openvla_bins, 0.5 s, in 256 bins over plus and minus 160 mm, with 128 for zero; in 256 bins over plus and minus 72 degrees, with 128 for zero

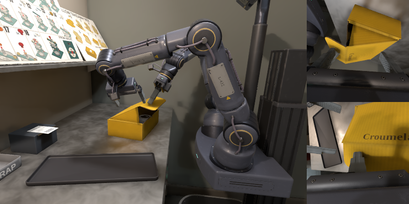R -13 -2 834, -51 86 -9, 10 16 98, 0. L -98 -1 784, 25 59 77, -97 12 21, 110. Base. Camera 365, 3 -97 -24

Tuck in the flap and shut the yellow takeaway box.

128 128 128 128 128 128 0 79 147 174 117 106 73 254 128 128 128
